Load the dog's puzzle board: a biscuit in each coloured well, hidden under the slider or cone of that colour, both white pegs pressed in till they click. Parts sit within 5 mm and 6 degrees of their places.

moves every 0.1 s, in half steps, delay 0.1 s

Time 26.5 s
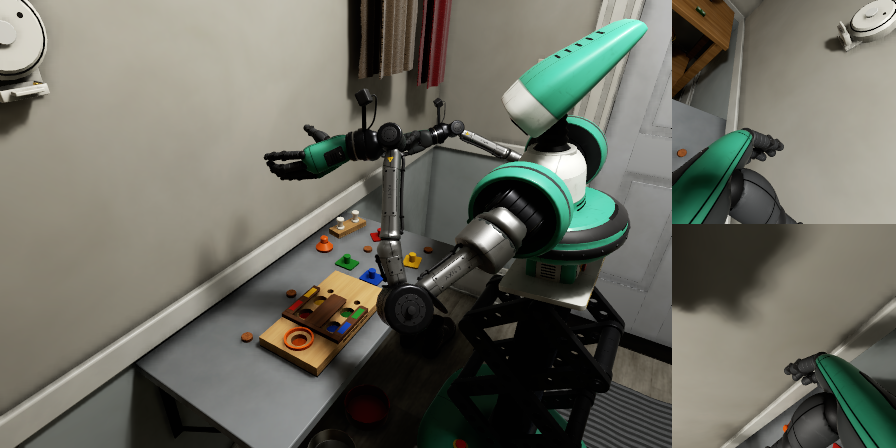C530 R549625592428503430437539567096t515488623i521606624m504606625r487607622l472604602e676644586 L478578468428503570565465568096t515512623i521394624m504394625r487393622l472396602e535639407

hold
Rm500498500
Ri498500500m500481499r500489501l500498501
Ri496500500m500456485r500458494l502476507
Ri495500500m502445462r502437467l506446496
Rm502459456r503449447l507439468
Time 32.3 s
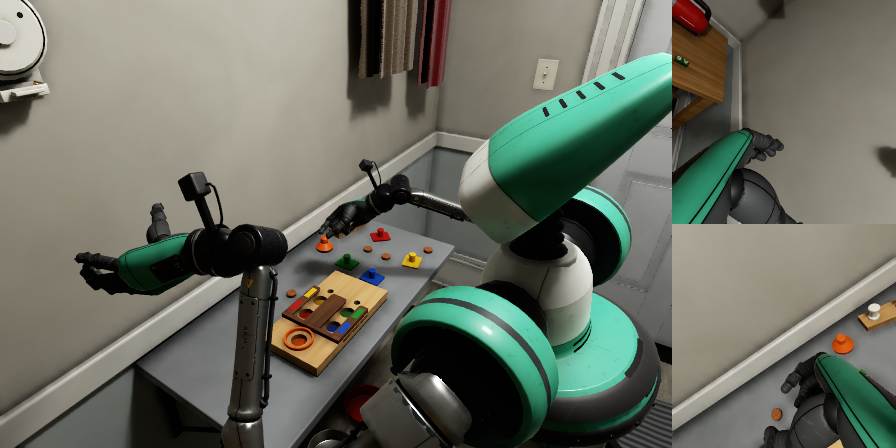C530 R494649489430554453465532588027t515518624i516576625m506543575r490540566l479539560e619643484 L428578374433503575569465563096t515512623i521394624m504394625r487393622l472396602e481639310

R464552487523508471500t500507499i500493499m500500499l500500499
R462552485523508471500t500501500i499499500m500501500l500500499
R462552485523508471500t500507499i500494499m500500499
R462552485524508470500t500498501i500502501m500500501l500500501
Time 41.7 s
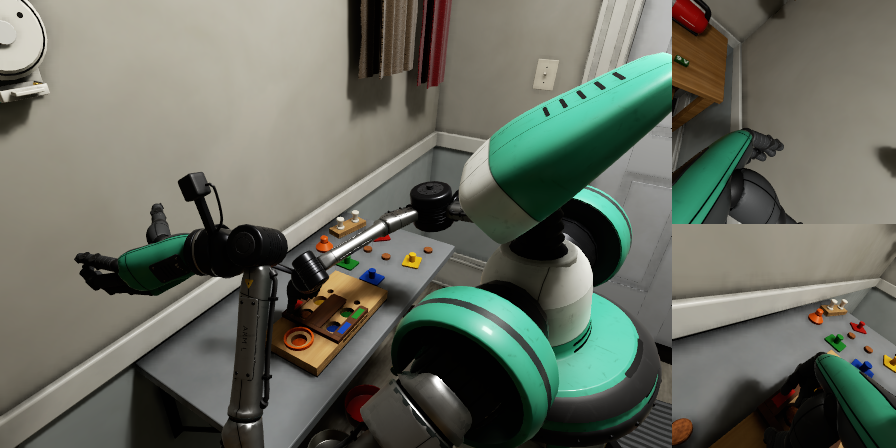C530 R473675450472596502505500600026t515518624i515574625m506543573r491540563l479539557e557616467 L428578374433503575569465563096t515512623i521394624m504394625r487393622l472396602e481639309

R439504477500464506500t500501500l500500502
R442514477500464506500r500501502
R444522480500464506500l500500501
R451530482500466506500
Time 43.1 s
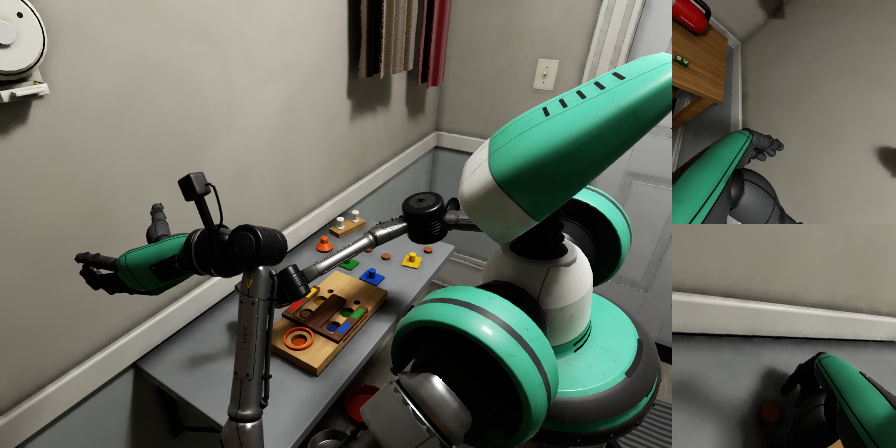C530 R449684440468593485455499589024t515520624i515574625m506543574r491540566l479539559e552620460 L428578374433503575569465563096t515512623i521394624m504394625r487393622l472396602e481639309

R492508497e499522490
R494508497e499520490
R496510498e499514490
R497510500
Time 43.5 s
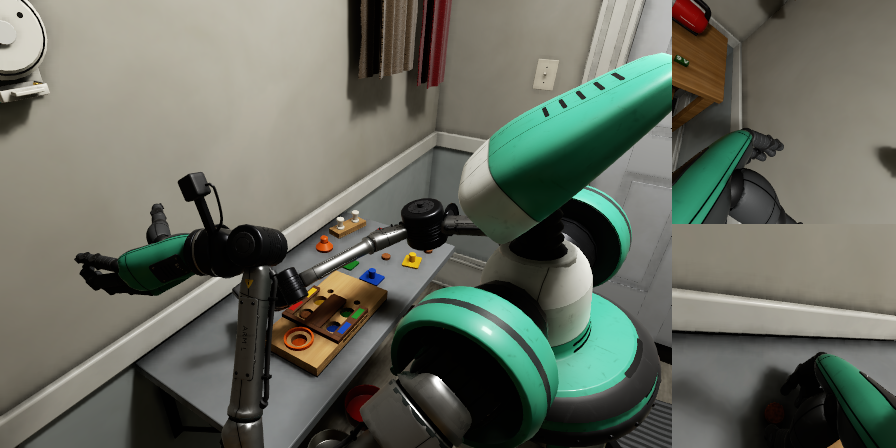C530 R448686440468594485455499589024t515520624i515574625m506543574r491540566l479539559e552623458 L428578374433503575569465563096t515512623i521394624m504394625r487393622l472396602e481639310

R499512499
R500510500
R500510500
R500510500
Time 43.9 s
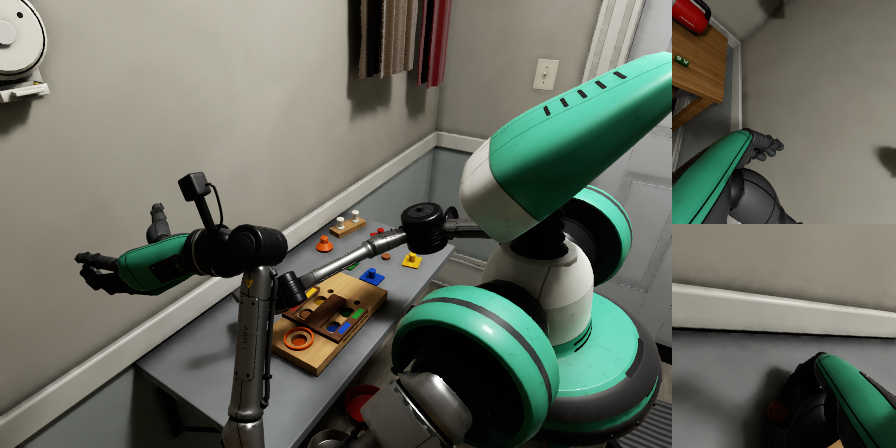C530 R447688440468594485455499589024t515520624i515574625m506543574r491540566l479539559e552625457 L428578374433503575569465563096t515512623i521394624m504394625r487393622l472396602e481639309

R501510499
R500500500
R500498500
hold
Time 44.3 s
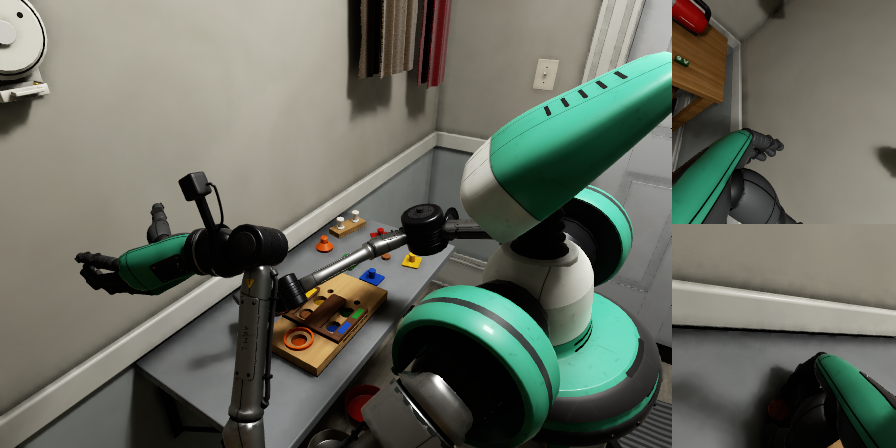C530 R447689440468593485455499589023t516520624i515574625m506543574r491540566l479539559e552625457 L429578374433503575569465563096t515512623i521394624m504394625r487393622l472396602e481639309

hold
hold
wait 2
Rt500504500i500496500
hold
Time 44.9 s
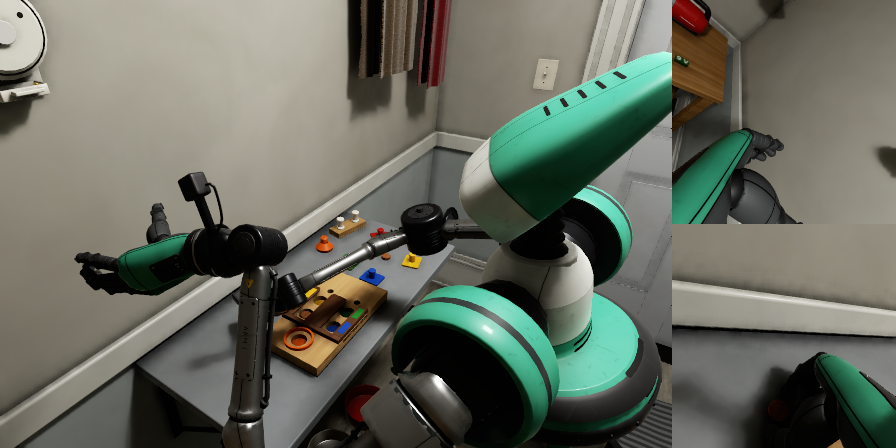C530 R447689440468593485455498589023t515520624i515574625m506543574r491540566l479539559e552625457 L428578374433503575569465563096t515512623i521394624m504394625r487393622l472396602e481639309

Rt500504500i500495500
Rt500503500i500495500
Rt500503500i500495500
Rt500503500i500495500
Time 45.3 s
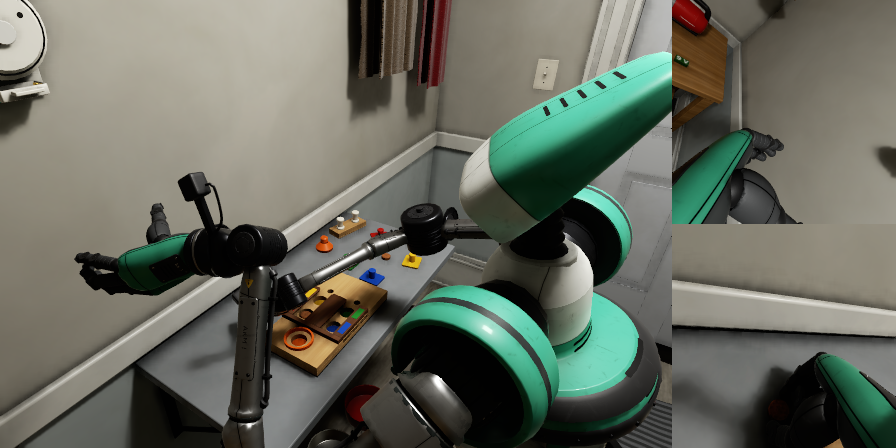C530 R447689440468593485455498589017t516524624i515568625m506543574r491540566l479539559e552625457 L428578374433503575569465563096t515512623i521394624m504394625r487393622l472396602e481639309

Rt499504500i500495500
Rt500501499i500498499
Rt500506499i501494498m500500498r499500499l500501499
Rt501510498i502490497m500500497r500500497l501500497
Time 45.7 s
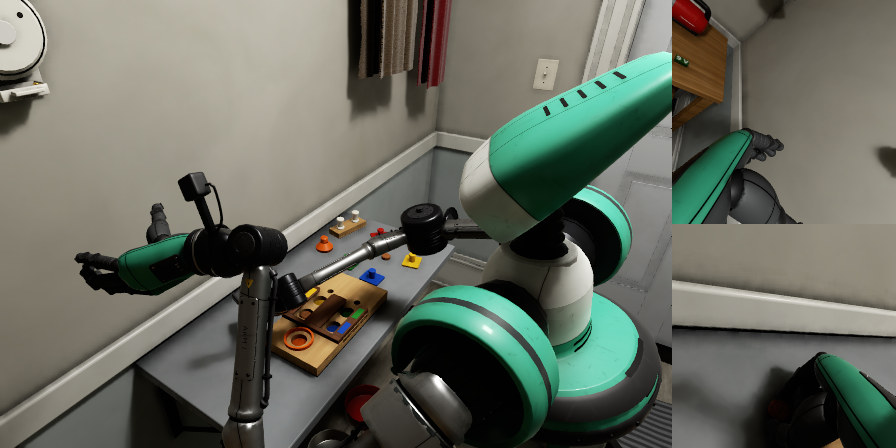C530 R447689440468593485455498589014t515526624i515565625m506543574r491540566l479539559e552625457 L428578374433503575569465563096t515512623i521394624m504394625r487393622l472396602e481639309

R500490500t501511497m500500497l501500497
R501476499t501511497i501490497m500500497r500500497l501500497
R500466500i501490497m500500497r500500497l501500497
R500464500m500500497
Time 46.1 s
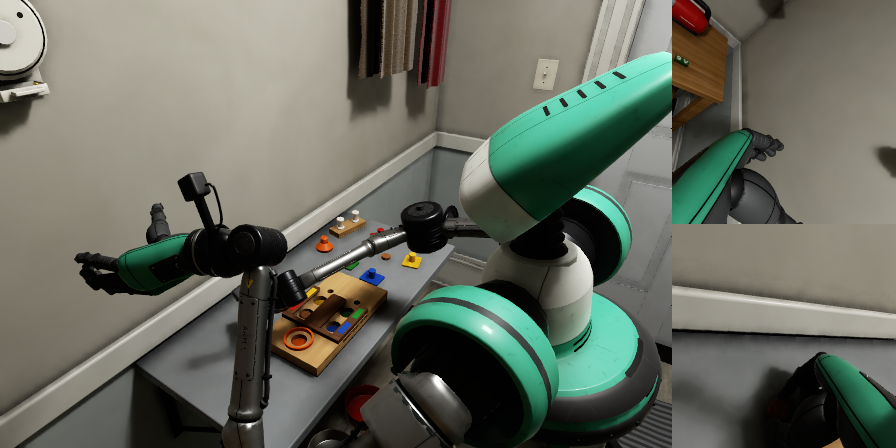C530 R447686439468593485455499589012t515527624i516564625m507544570r490540562l479539556e552624457 L428578374433503575569465563096t515512623i521394624m504394625r487393622l472396602e481639309

R501474501m500500497r500500497l500500498
R500488500
R500496500m500500497r500501497l500501498
hold
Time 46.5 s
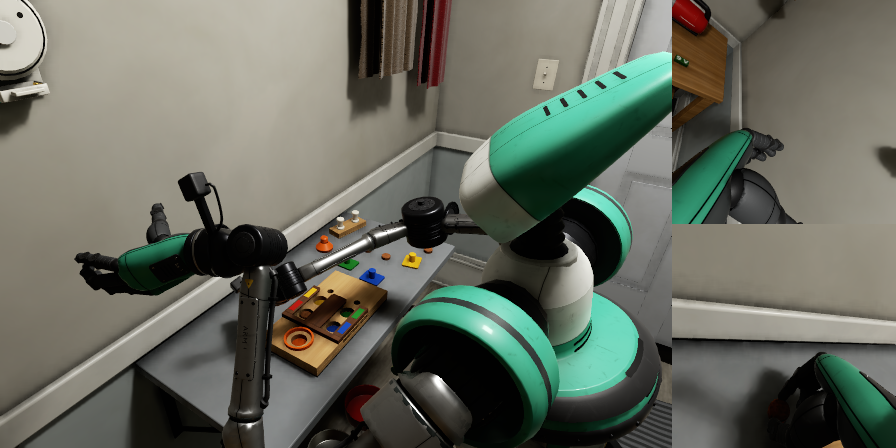C530 R447682440468593485455499589012t515527624i516564625m507544567r491540559l479539553e552622459 L428578374433503575569465563096t515512623i521394624m504394625r487393622l472396602e481639309

Rm500500497
R514492501500506500500m500501498r499501498l500501499
R531480501500514500500
R554472500500522500500
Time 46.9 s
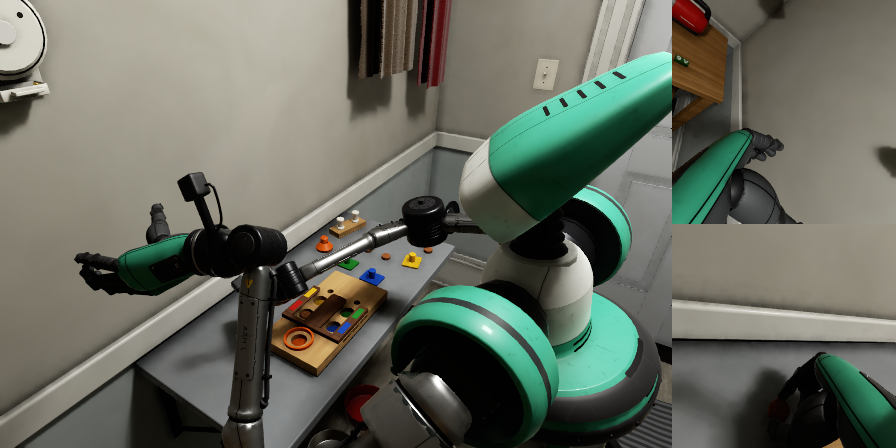C530 R449680440467593486458498591012t515527624i516564625m507544564r490541557l479541552e552622459 L428578374434503575569465563096t515512623i521394624m504394625r487393622l472396602e481639309

R574468501500530500500m500501499r500502499l500501499
R588472501499534499500
R595478500499536499500
R598488500499538499500
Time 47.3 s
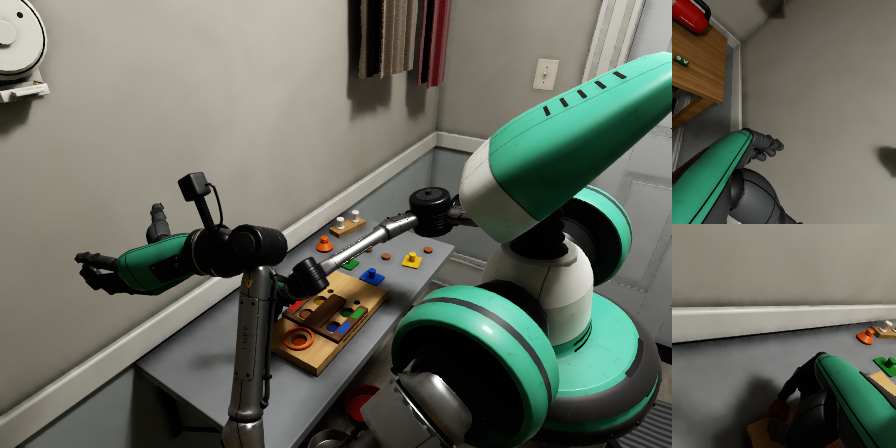C530 R465674440464593493478499598013t515527624i516564625m507545563r490543556l478542551e557619466 L428578374434503575569465563096t515512623i521394624m504394625r487393622l472396602e481639309

R599496502501538499500e519484524
R600504501500538497500e513468520
R600508501499538499500e510464517
R593516502499536499500e509480513
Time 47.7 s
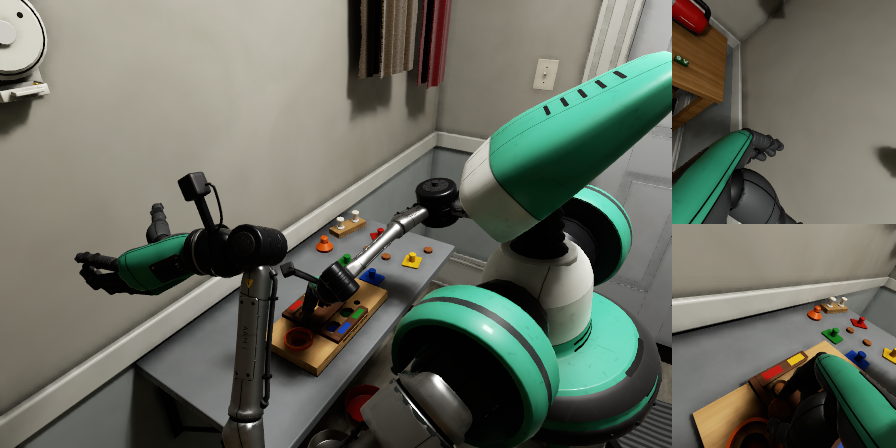C530 R486674441464593503506499600013t515527624i516564625m507545563r490543556l478542551e561616472 L428578374434503575569465563096t515512623i521394624m504394625r487393622l472396602e482639309

R579524501500530497500e504486507
R552530501500520497500e500494500
R523532501500510497500
R507526499
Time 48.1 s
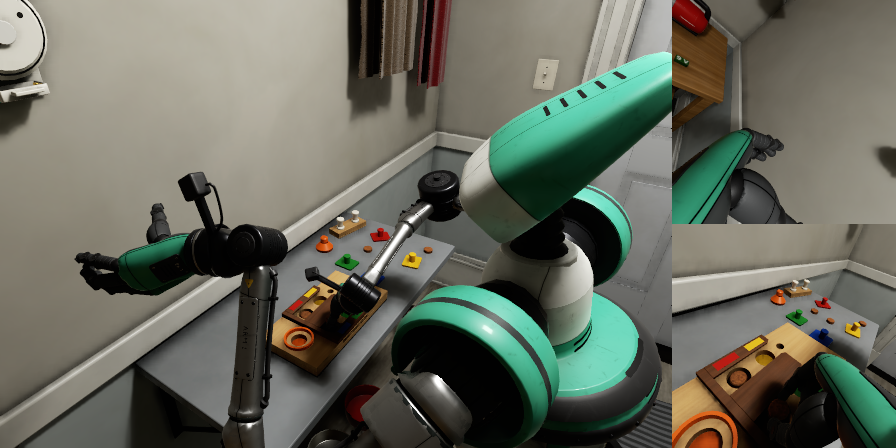C530 R500679442465593509524499597013t515527624i516564625m507545563r490543556l478542551e563613474 L428578374434503575569465563096t515512623i521394624m504394625r487393622l472396602e481639309

hold
hold
hold
R500498503
R501498504
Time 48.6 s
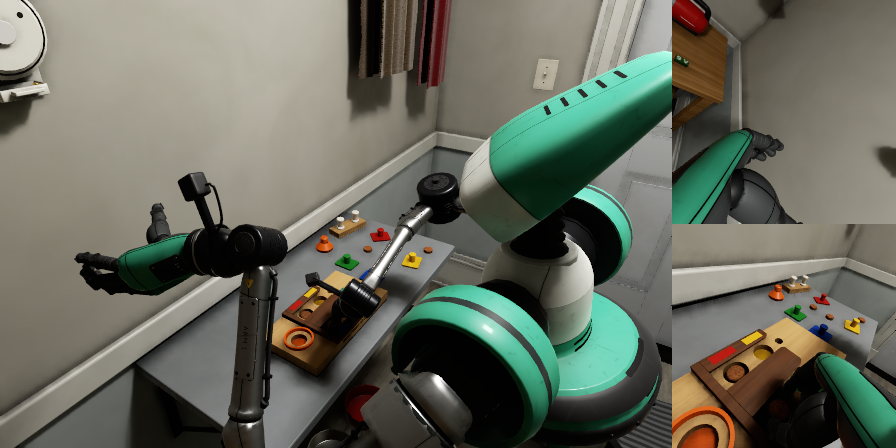C530 R500681441466593509524499597013t515527624i516564625m507545563r490543556l478542551e562614473 L428578374434503575569465563096t515512623i521394624m504394625r487393622l472396602e482639309

hold
hold
Rt502511498
hold
hold
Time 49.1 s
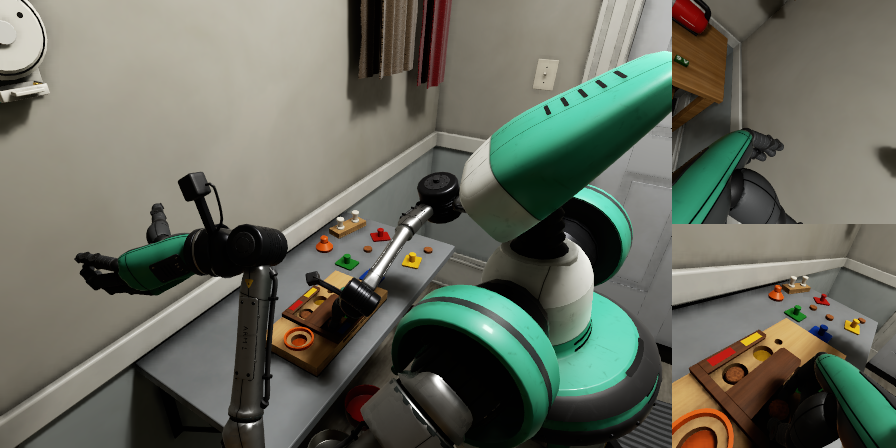C530 R500681442466593509524499597013t516527624i516564625m507545563r490543556l478542551e563614474 L428578374433503575569465563096t515512623i521394624m504394625r487393622l472396602e482639309

hold
Rt501508498i501493498
Rt500503499i500497499
Rt500499500i500501500
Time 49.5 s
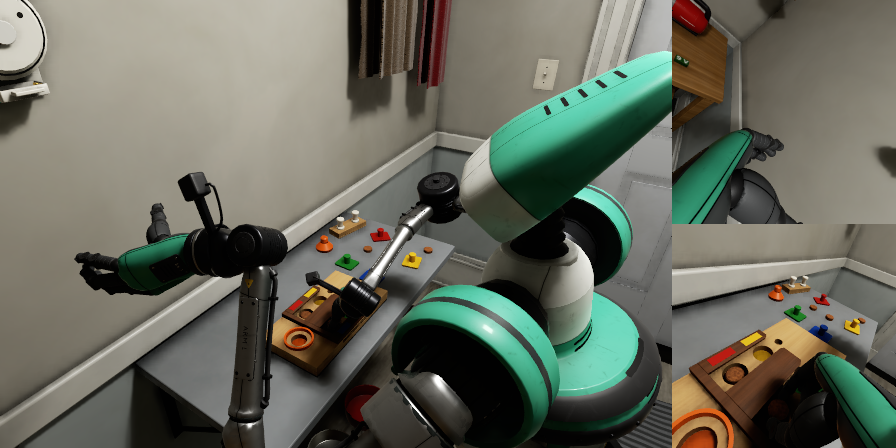C530 R500681442466593509524499597013t516527624i516565625m507545563r490543556l478542551e563614474 L428578374433503575569465563096t515512623i521394624m504394625r487393622l472396602e482639309

Rt500499500i500501500
Rt500498500i500502500
Rt500498500i500502500
Rt500498500i500502500
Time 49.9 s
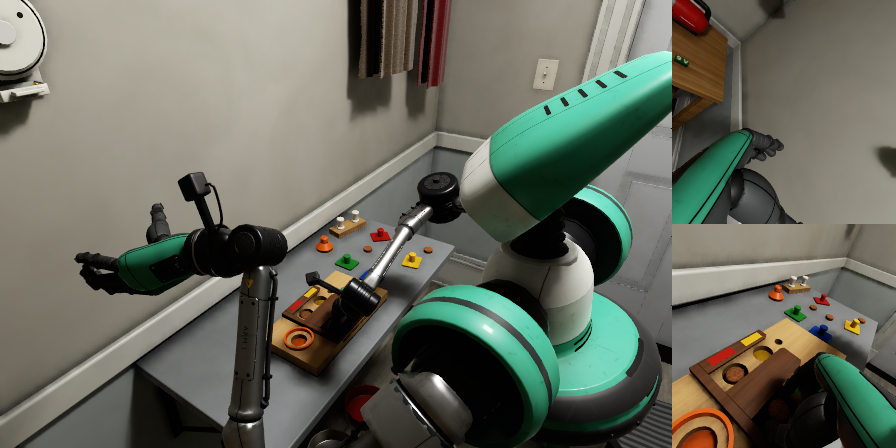C530 R500681442466593509524499597017t516525624i515567625m507545563r490543556l478542551e563614474 L428578374433503575569465563096t515512623i521394624m504394625r487393622l472396602e482639309

Ri500502500m500499504r500499502l500499501
R501498501t499498500i500503500m500499506r500498506l500498505
R505484509501502501500t499497500i500504500m500500506r500499504l500499504e503478506
R510470520501506501500i500504500m500500506r500497504l500500504e505454512
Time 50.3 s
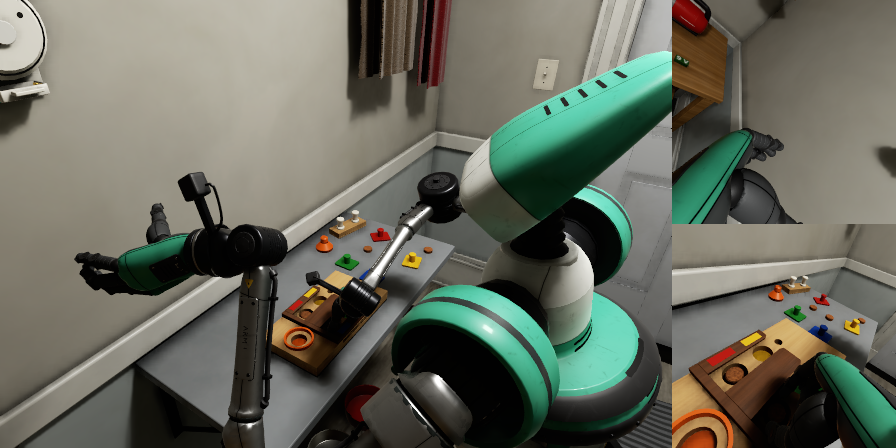C530 R500681442466593509524499597019t516523624i515570625m507544567r490541559l478540554e563614474 L428578374433503575569465563096t515512623i521394624m504394625r487393622l472396602e482639309

R525470545501512501500m500499505r500498504l501499504e517436519
R538480571503518503500m500499504e533430527
R544486587503520506500l501499503e547448533
R547492590503522506500r500500502
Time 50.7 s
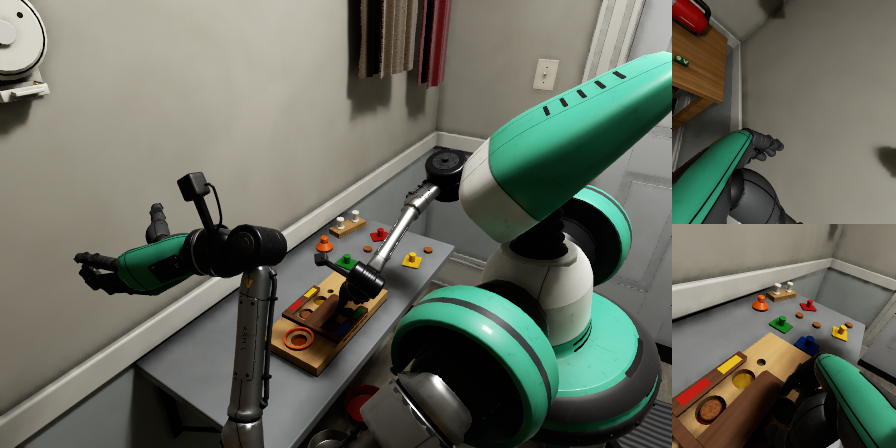C530 R506675454464592515534498594023t515521624i515573625m507544573r490539564l479539558e567602478 L428578374434503575569465563096t515512623i521394624m504394625r487393622l472396602e481639309

R548494591504522504500
R548496591504522504500m500500501r500501501
R547498590504522504500
R547498590504522504500
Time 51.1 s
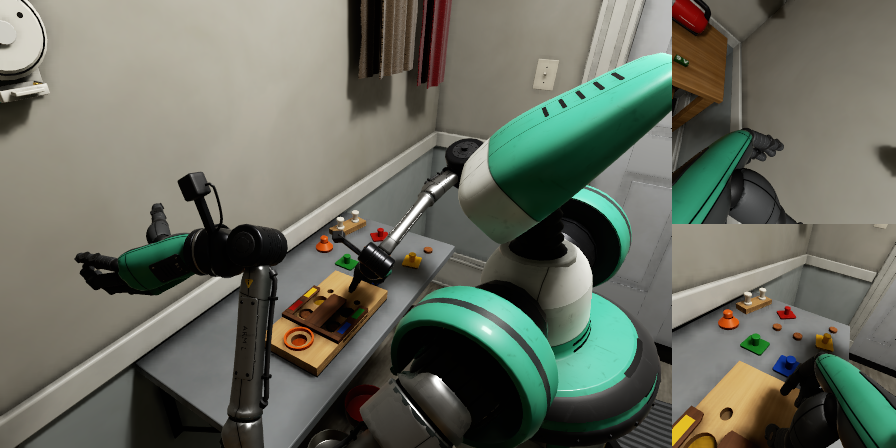C530 R516674474463590522548498588023t515521624i515573625m507544574r490540566l479539559e580598486 L428578374434503575569465563096t515512623i521394624m504394625r487393622l472396602e481639310

R547500590504522504500
R547504590504522504500
R544508590504522504500
R545512589504522504500
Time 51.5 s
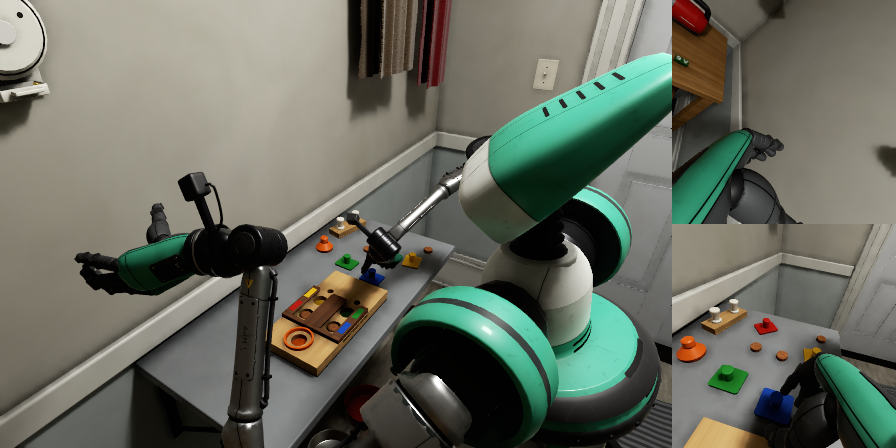C530 R526675493465588530562498579023t515521624i515573625m507544574r490540566l479539559e593598491 L428578374434503575569465563096t515512623i521394624m504394625r487393622l472396602e481639310

R545518589504522504500
R544524587504522504500
R541528581504522504500
R538530574504520504500
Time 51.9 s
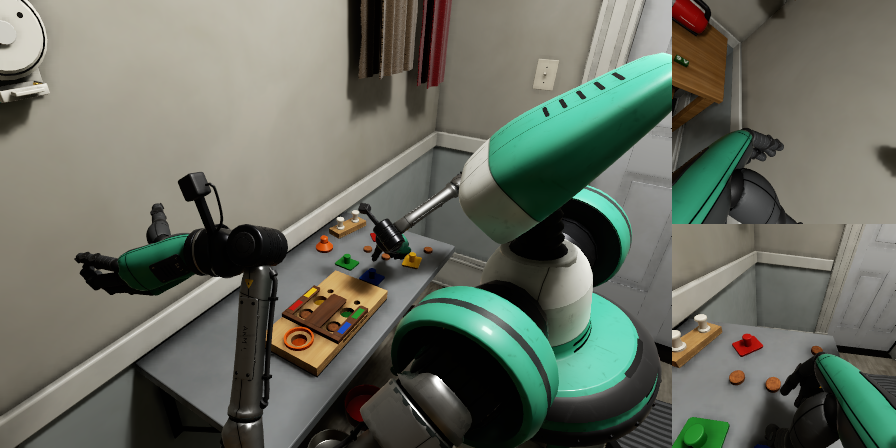C530 R535679512467587538574498568023t515521624i515573625m507544574r490540566l479539559e604601493 L429578374434503575569465563096t515512623i521394624m504394625r487393622l472396602e481639310

R530524557504514504500
R521516538503510503500
R510508517
R503502506
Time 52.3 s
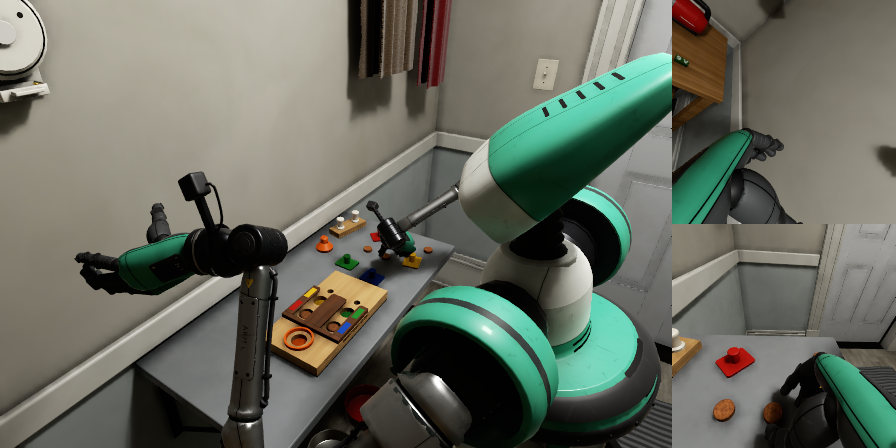C530 R541684523469585543580499560023t515521624i515573625m507544574r490540566l479539559e608604494 L429578374434503575569465563096t515512623i521394624m504394625r487393622l472396602e481639310

hold
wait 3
R499502501
R497506506
R495510507
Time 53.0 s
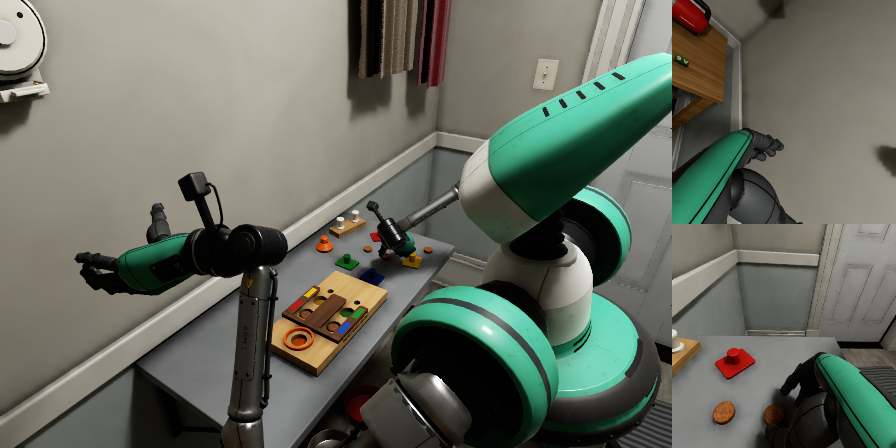C530 R541684524469585543580499560023t515521624i515573625m507544574r490540566l479539559e608604494 L428578374433503575569465563096t515512623i521394624m504394625r487393622l472396602e481639310

R497510506
R497510503
R499510501
R499510501
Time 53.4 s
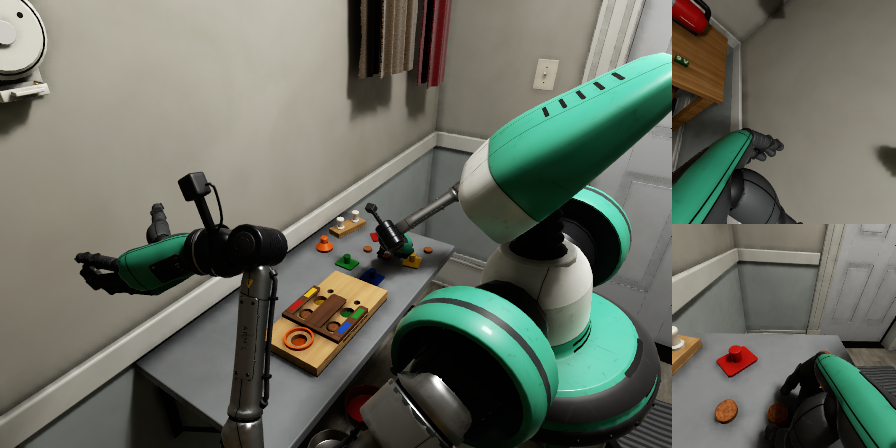C530 R540687525469585543580499560023t515521624i515573625m507544574r490540566l479539559e606605494 L428578374433503575569465563096t515512623i521394624m504394625r487393622l472396602e481639310

R501510501
R500510500
R500510500
R500510500
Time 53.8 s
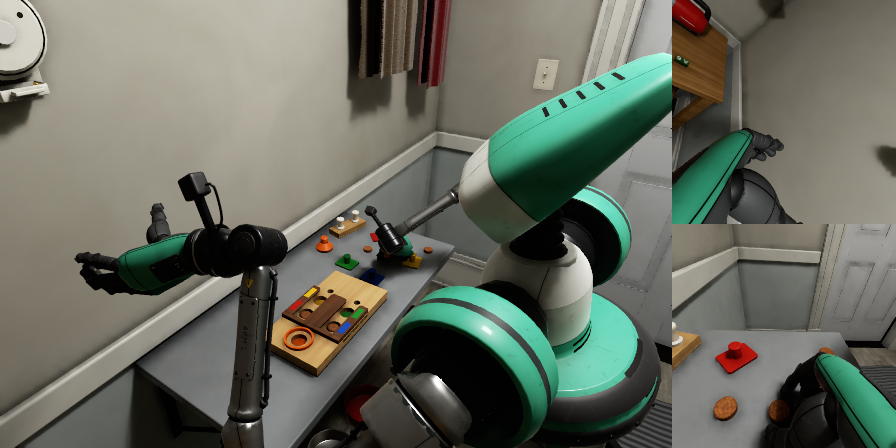C530 R540689525469585543580499560023t515521624i515573625m507544574r490540566l479539559e606606494 L428578374433503575569465563096t515512623i521394624m504394625r487393622l472396602e481639309

R500500500
R501498501t499499500
hold
hold
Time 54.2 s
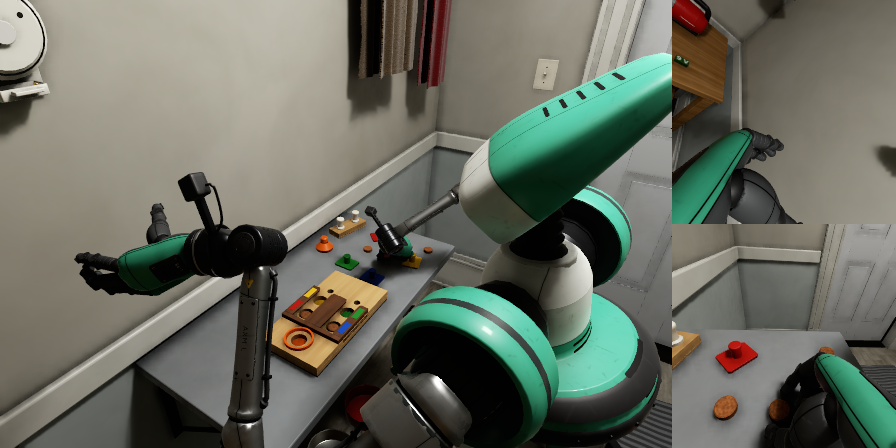C530 R540689525469585543580499560023t515521624i515573625m507544574r490540566l479539559e605606494 L428578374434503575569465563096t515512623i521394624m504394625r487393622l472396602e481639309

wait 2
Rt500502500i500499500
Rt500505500i500496500
hold
Rt500504500i500496500
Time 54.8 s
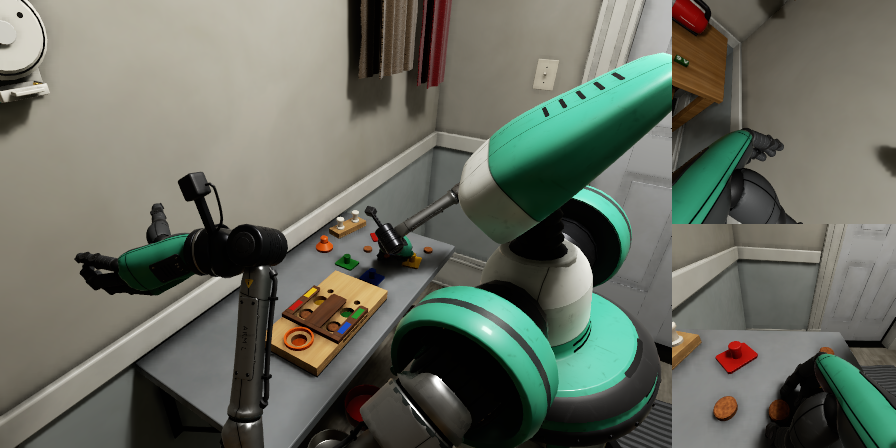C530 R540689525469585543580499560019t515523624i515571625m507544574r490540566l479539559e605606494 L428578374433503575569465563096t515512623i521394624m504394625r487393622l472396602e481639310

Rt500504500i500497500
Ri500497500
Rt500504500i500497500
Rt500499500i500501500
Rt500504499i500497499m500500499
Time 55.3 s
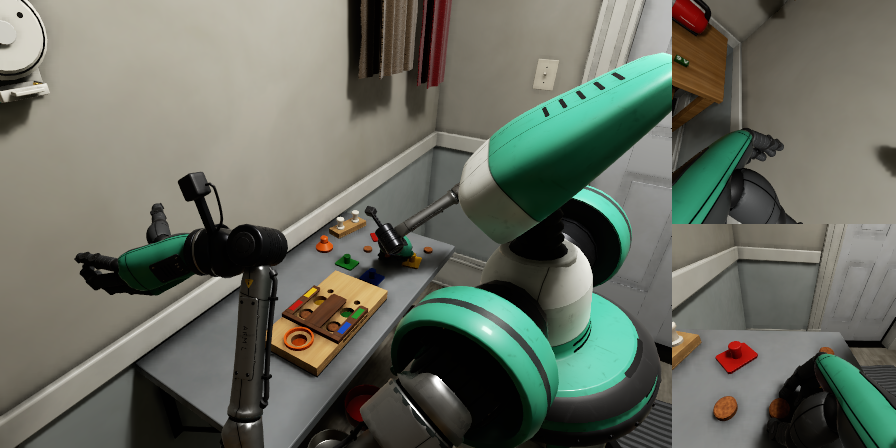C530 R540689525469585543580499560014t516527624i515568625m507544574r490540566l479539559e605606494 L428578374433503575569465563096t515512623i521394624m504394625r487393622l472396602e481639310

Rt500508498i501492498m500500497r500500498l500500498
R501498499t500511497i501489497r500500497
R501488499i501490498m500500497l501500497
R500474500m500500497r500500497
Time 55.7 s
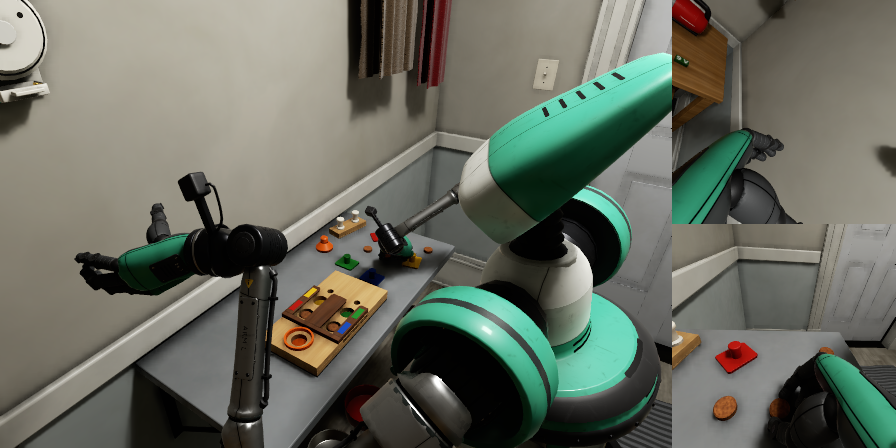C530 R540689525469585543580499560012t515529624i516566625m507544572r490540563l479539558e606606494 L428578374433503575569465563096t515512623i521394624m504394625r487393622l472396602e481639310

R500464500t501510498m500500497r500500497l501501497
R500464500m500500497
R500476500m500500497r500500497l500500498
Rm500500497l500500498
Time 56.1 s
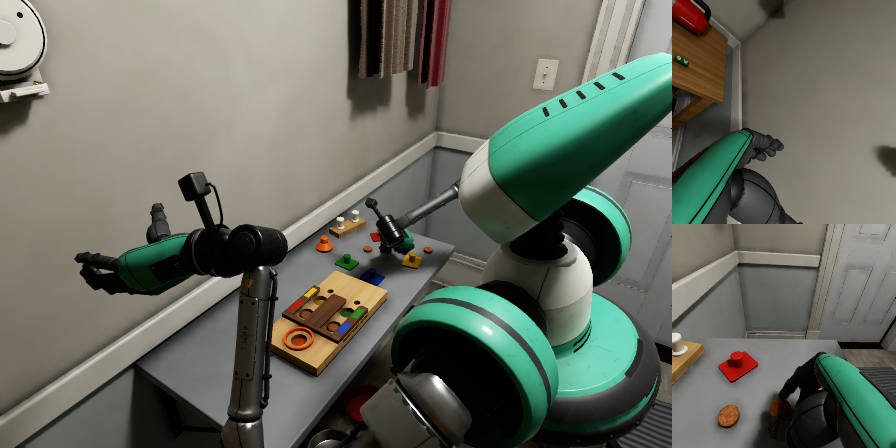C530 R540682525469585543580499560011t515529624i515567625m507544568r491540560l479540554e608604494 L428578374433503575569465563096t515512623i521394624m504394625r487393622l472396602e481639310

Rm500500497r500501497l500500498
hold
R500498497m500501498l500501499
R488494481500494500500m500501498r499501499l500501499
R475486461500488500500
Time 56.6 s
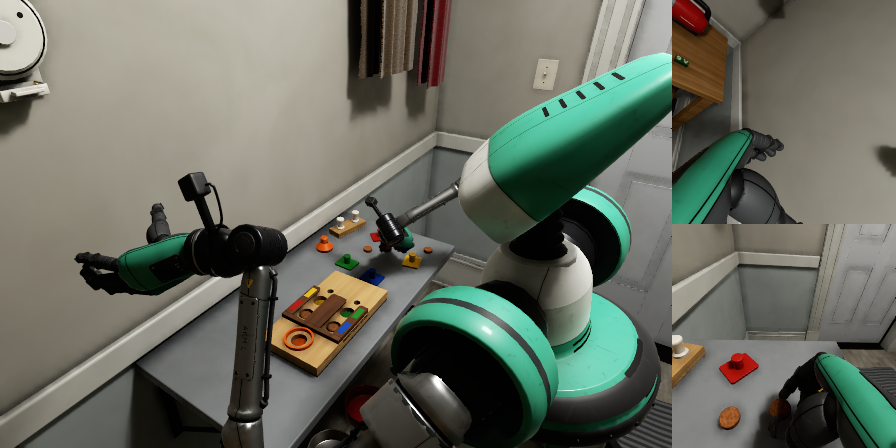C530 R540682525469585543580499560011t515529624i515567625m507544564r491541557l479540552e608603494 L428578374433503575569465563096t515512623i521394624m504394625r487393622l472396602e481639310

R462478437500480500500
R451474420500474500500r500501499l500501499
R445476410500470500500
R443480408500470500500e451486491
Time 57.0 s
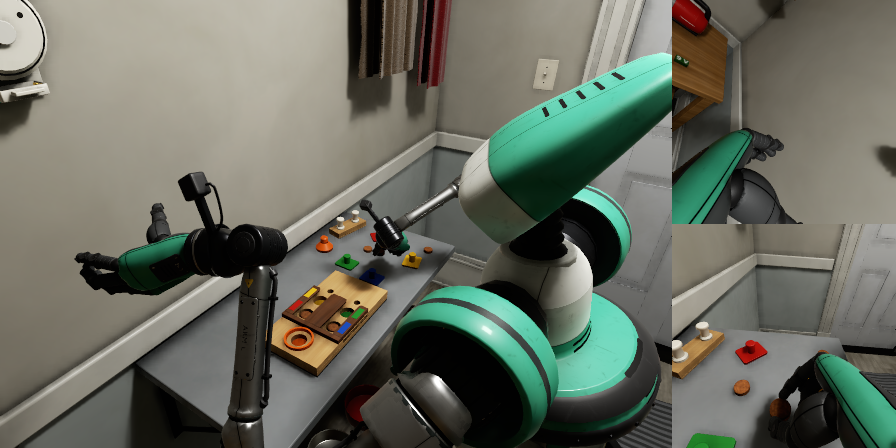C530 R532678513464585538571499570012t515529624i515567625m507545563r490542556l478541551e605602493 L428578374433503575569465563096t515512623i521394624m504394625r487393622l472396602e481639310

R441484408500470500500
R441488408500470500500
R441494405500470500500
R442496407500470500500
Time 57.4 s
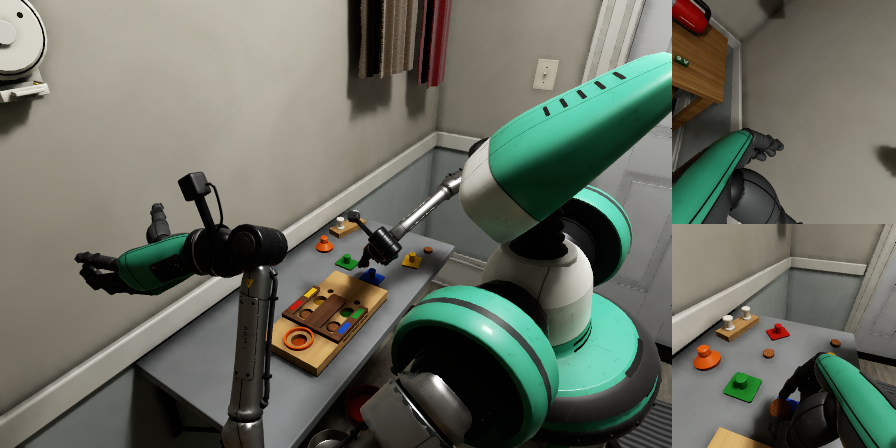C530 R521674495457585531556498583012t515529624i515567625m507545563r490542556l478542551e594599491 L428578374433503575569465563096t515512623i521394624m504394625r487393622l472396602e481639309

R441498405500470500500
R441500405500470500500
R439500407499470501500
R441500408499470501500
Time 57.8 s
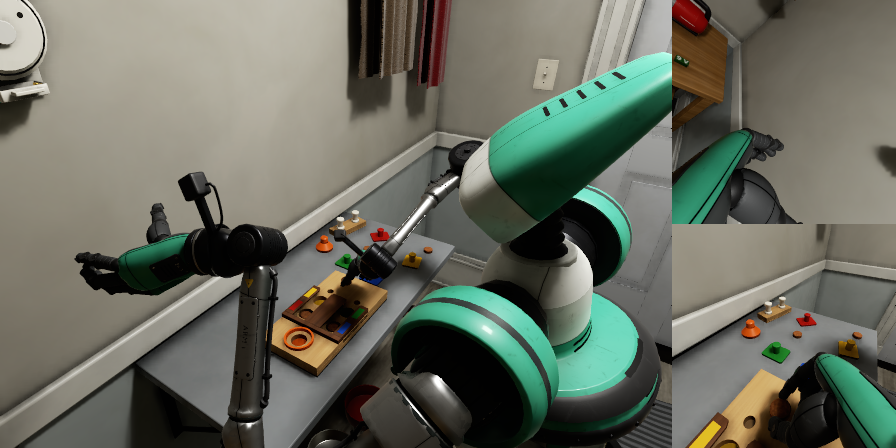C530 R506674472451585520534498594012t515529624i515567625m507545563r490542556l478542551e581600486 L428578374433503575569465563096t515512623i521394624m504394625r487393622l472396602e481639309

R441502408500470500500
R439504407500470500500e441500459
R439506407499470501500
R441508408499470501500
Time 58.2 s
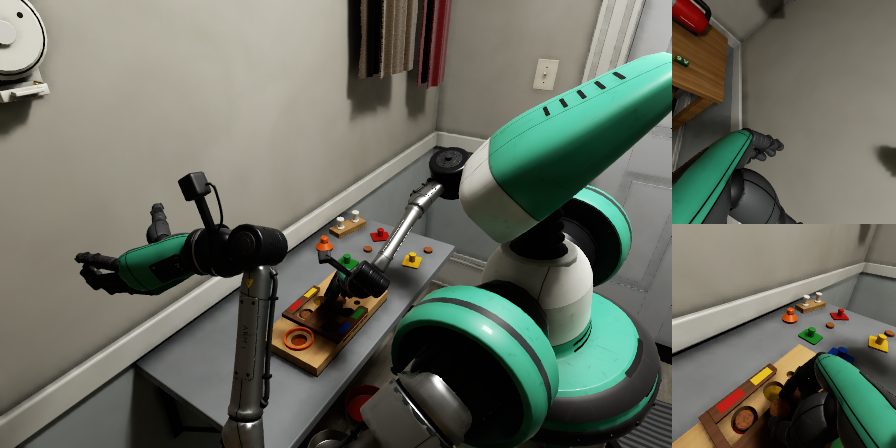C530 R493674452448585509513498599012t515529624i515567625m507545563r490542556l478542551e568601478 L428578374433503575569465563096t515512623i521394624m504394625r487393622l472396602e481639309

R446514414500472500500
R453518427500474500500
R471526453500484500500
R488530481499494501500
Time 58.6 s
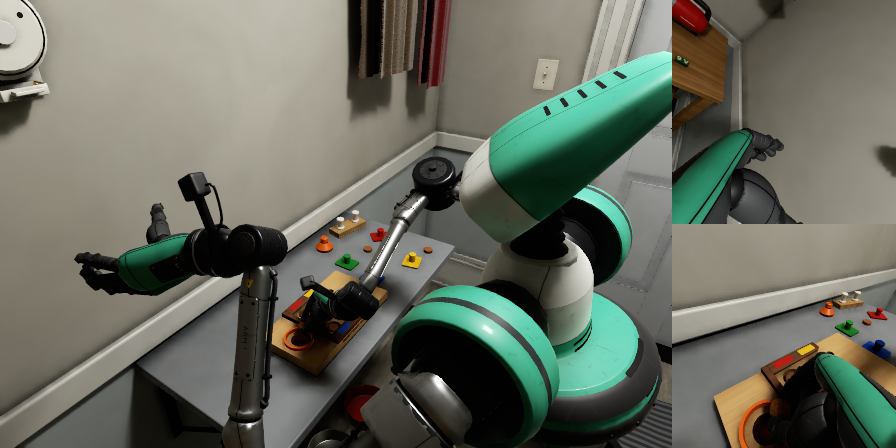C530 R482677433447585498493498600012t515529624i515567625m507545563r490542556l478542551e557604469 L428578374433503575569465563096t515512623i521394624m504394625r487393622l472396602e482639309

R497522497499498501500
R501508501t502509497r500501500
hold
hold
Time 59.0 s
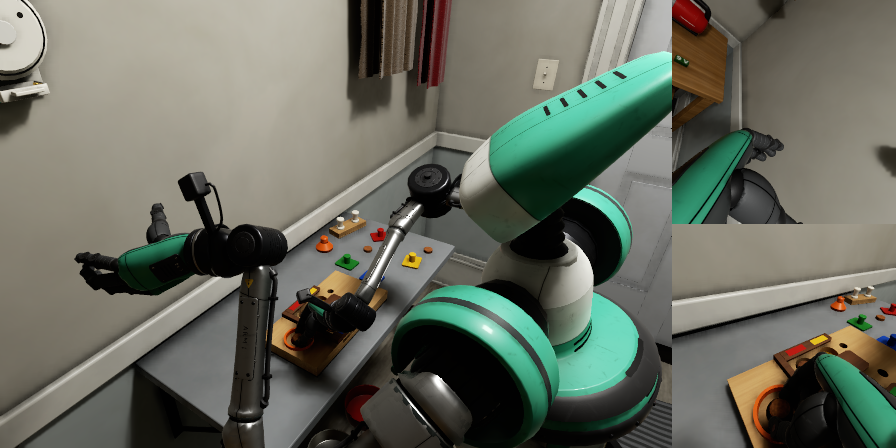C530 R480682430447585496490499599012t515529624i515567625m507545563r490542556l478542551e556606467 L428578374433503575569465563096t515512623i521394624m504394625r487393622l472396602e482639309

hold
hold
hold
hold
Rt500505499i500494499
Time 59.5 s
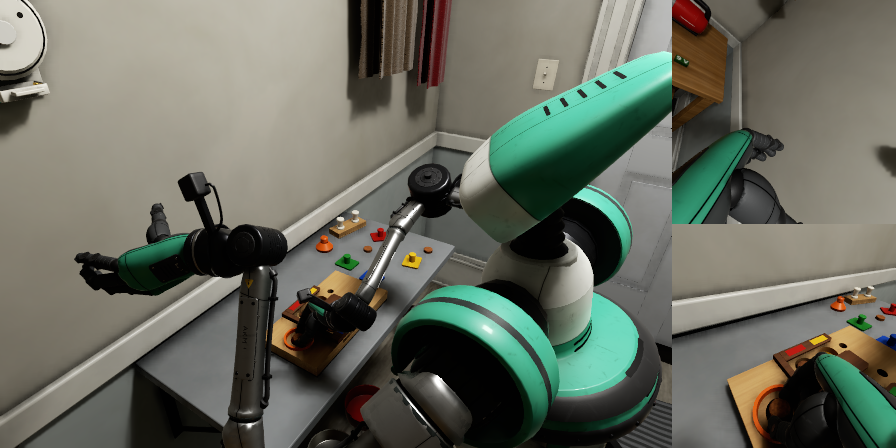C530 R480682431447585496490499599012t516529624i515567625m507545563r490543556l478542551e556606467 L428578374433503575569465563096t515512623i521394624m504394625r487393622l472396602e482639309

Rt500501500i500499500
Rt500499500i500501500
Rt500498500i501501500
Rt500498500i500502500
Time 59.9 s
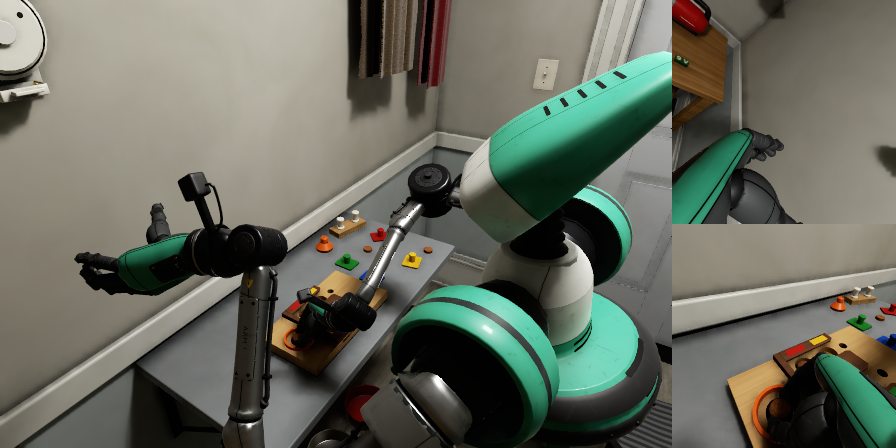C530 R480682431447585496490499599013t516528624i515568625m507545563r490543556l478542551e556606467 L428578374433503575569465563096t515512623i521394624m504394625r487393622l472396602e482639309

hold
Rt500498500m500500501
Rt500498500m500499505r500499502l500499501
R501492504t500495500i500503500m500499506r500497503l501497503
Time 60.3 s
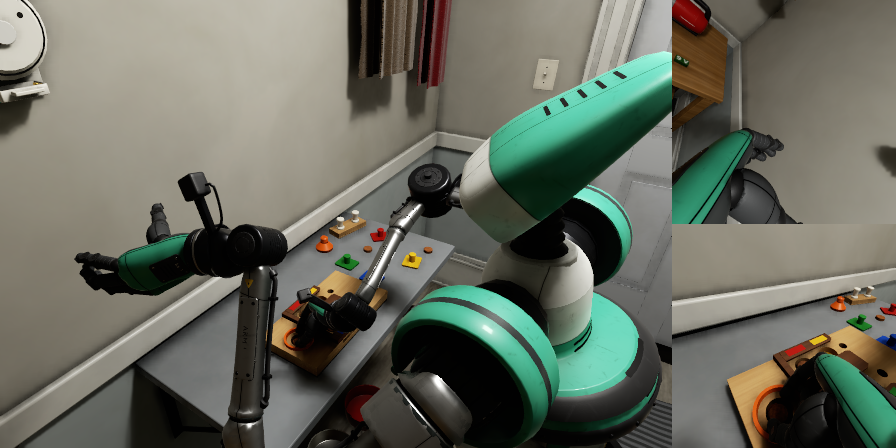C530 R480682431447585496490499599016t516526624i515570625m507545563r490543556l478542551e556606467 L428578374433503575569465563096t515512623i521394624m504394625r487393622l472396602e482639309

R505474512500502500500r500497503
R514464530500504500500m499500504r500498503l500499505
R530470559500508500500i500501500m499500504r500501505l500500504
R540480583500512500500t499499501m500500504r500501504
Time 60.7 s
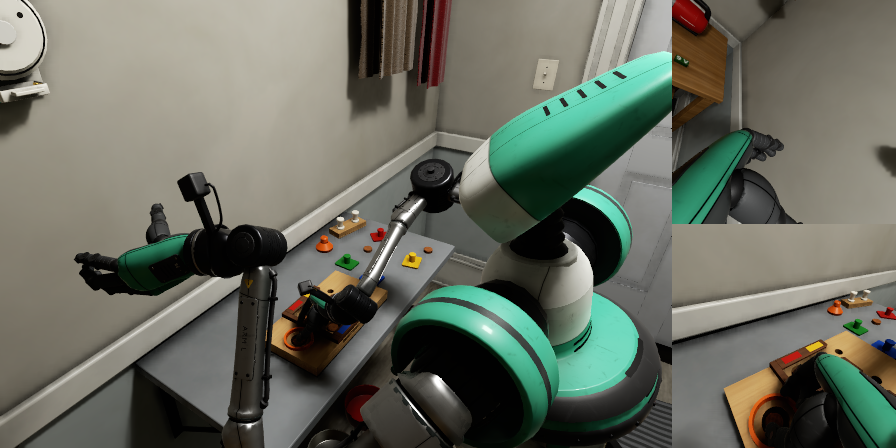C530 R481677434447585497491499600021t516522624i515572625m507544569r490540560l479539554e558603469 L428578374434503575569465563096t515512623i521394624m504394625r487393622l472396602e482639309

R544490593500514500500m500500502r500501503l501500502
R542496594500514500500m500500502r500500502l500500502
R544500593500512500500r500500502l500500502
R545500594500512500500
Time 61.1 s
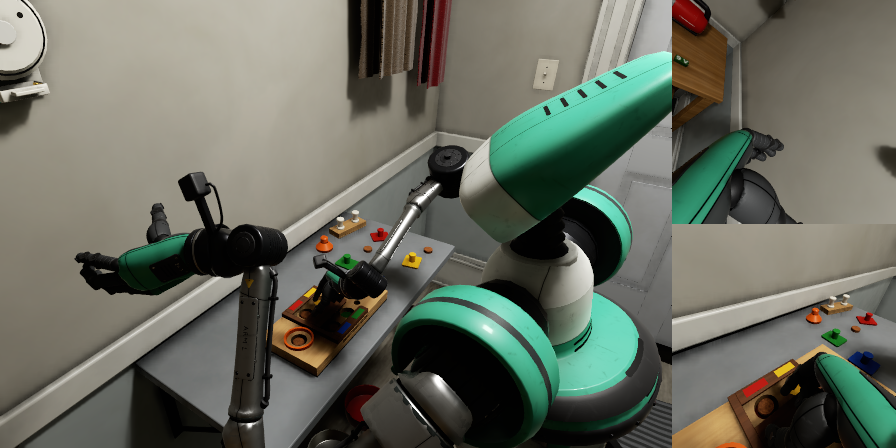C530 R490675452447585501500499600023t515521625i515573626m506543573r490541564l479539558e570600480 L428578374434503575569465563096t515512623i521394624m504394625r487393622l472396602e482639309

R545498594500514500500r500500501
R545498594500514500500
R544500593500514500500
R542500594501514501500e563492521
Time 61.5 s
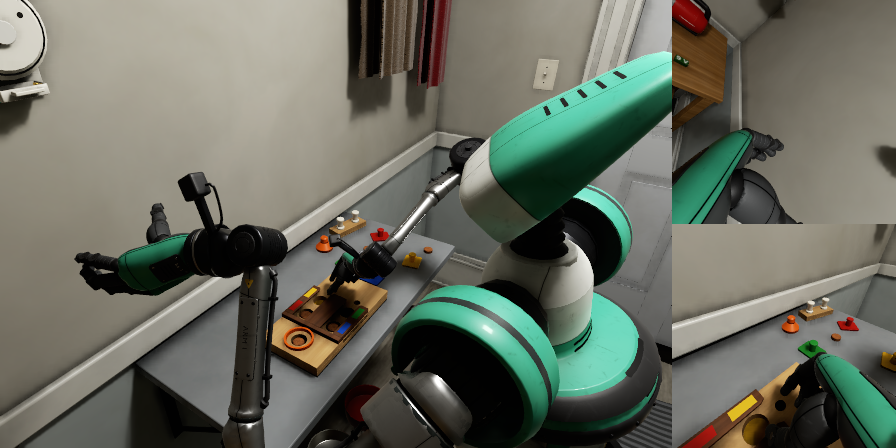C530 R500675473447585506510499600023t515521625i515573626m506543574r490541565l478539559e585598488 L428578374434503575569465563096t515512623i521394624m504394625r487393622l472396602e482639309

R542500594501514501500e561492517
R545500594500512500500e564496514
R545502594500512500500
R545508594501514499500
